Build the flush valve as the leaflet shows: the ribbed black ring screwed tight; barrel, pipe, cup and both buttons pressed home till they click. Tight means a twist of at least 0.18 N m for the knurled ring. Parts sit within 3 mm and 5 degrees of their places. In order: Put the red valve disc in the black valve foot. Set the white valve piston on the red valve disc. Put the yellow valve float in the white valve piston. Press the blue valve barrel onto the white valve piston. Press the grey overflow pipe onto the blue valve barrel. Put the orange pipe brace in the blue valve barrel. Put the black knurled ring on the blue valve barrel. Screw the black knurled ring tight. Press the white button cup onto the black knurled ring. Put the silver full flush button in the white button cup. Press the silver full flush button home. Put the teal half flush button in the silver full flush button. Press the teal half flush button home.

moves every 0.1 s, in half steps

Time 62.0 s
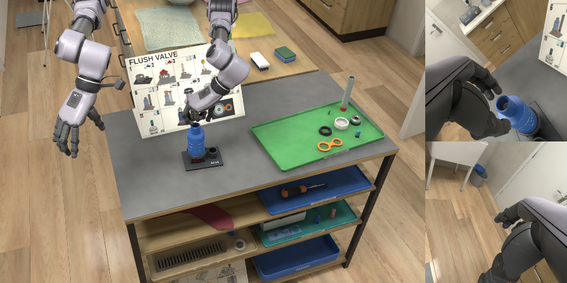C544 R416692449500600500449500414096t515488623i526605624m505606625r484606622l460602603e407640551 L491721507497600502597503524040t514481625i523425625m505426625r489460566l473462559e508666588

L593480545500434500500
L602482549500422500500
L607484551500418500500
L610486552500416500500
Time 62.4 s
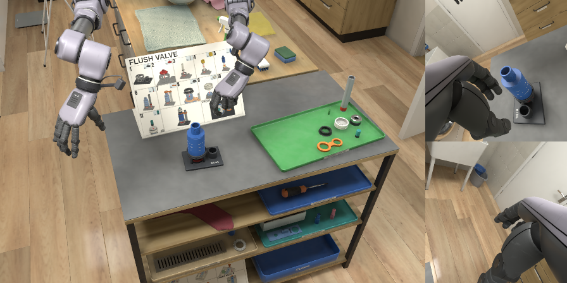C544 R416692449500600500449500414096t515488623i526605624m505606625r484606622l460602603e407640551 L513717517497600500570502571040t514481625i523425625m505426625r489460566l473463560e525669612

L610488552499418498500
L611488554499418498500
L611490554499416498500
L611494554499416498500
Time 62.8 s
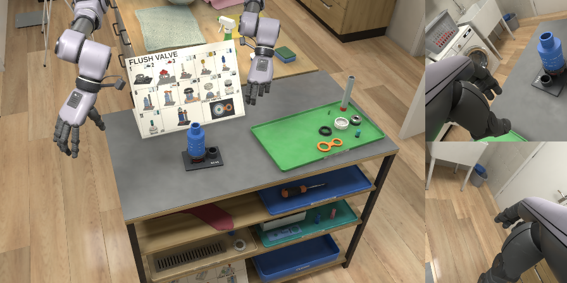C544 R417692450500600500449500414096t515488623i526605624m505606625r484606622l460602603e407640551 L537714529497600499516502599040t514481625i523425625m505426625r489460566l473463560e540662634

L612496555499416498500
L611496554499418498500
L611498554501418497500
L614500554501416497500
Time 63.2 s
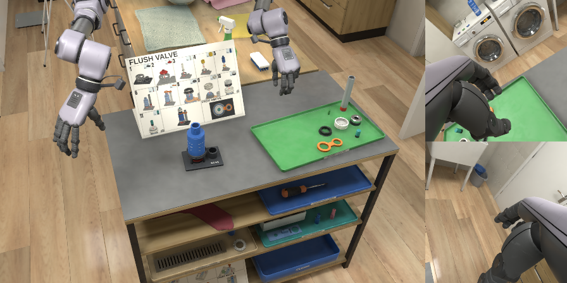C544 R416692450500600500449500414096t515488623i526605624m505606625r484606622l460602603e407640551 L561713541498600498455501589040t514481625i523425625m505426625r489460566l473463560e553652645

L612502555501416497500
L615504556501414497500
L615504556501414497500
L612506555502416499500
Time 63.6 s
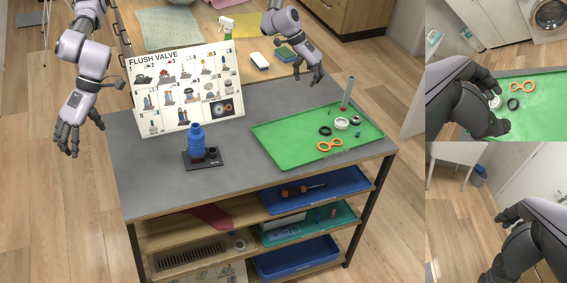C544 R417692449500600500449500414096t515488623i526605624m505606625r484606622l460602603e407640551 L584713552500600497411501546040t514481625i523425625m505426625r489460566l473463560e564643645

L613508557502416499500
L610508556502418499500
L610510556503416501500
L613512557503414501500
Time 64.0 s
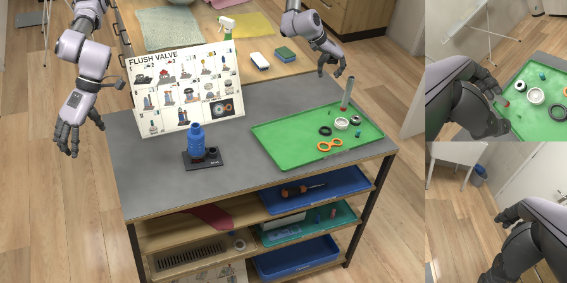C544 R416692450500600500449500414096t515488623i526605624m505606625r484606622l460602603e407640551 L608716564500600498401499486040t514481625i523425625m505426625r489460566l473463560e575635638

L608514557504418500500
L599518553504430498500
L577520542502458499500
L550516530502482499500
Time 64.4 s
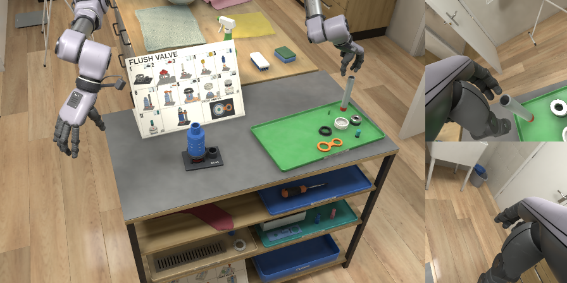C544 R417692449500600500449500414096t515488623i526605624m505606625r484606622l460602603e407640551 L628719575500600499419499442040t514481625i523425625m505426625r489460566l473463560e578635629

L525508516
hold
hold
hold
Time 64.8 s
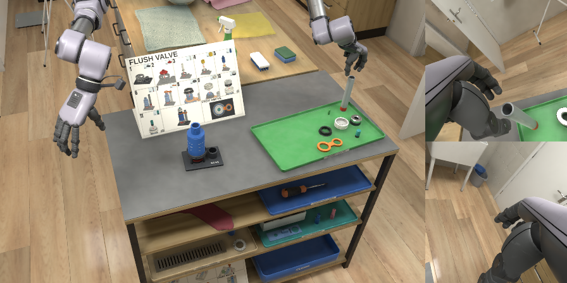C544 R417692449500600500449500414096t515488623i526605624m505606625r484606622l460602603e407640551 L631720577500600500420500440040t514481625i523425625m505426625r489460566l473463560e578635628

L504528503t501498500i500501500
L504554503500498500500t501493499i500503500m500503500r500500499l500500499
L498550501t500498500i500502500m500501500r500501500l500499500
L500532500t500496500i500504500m500504500
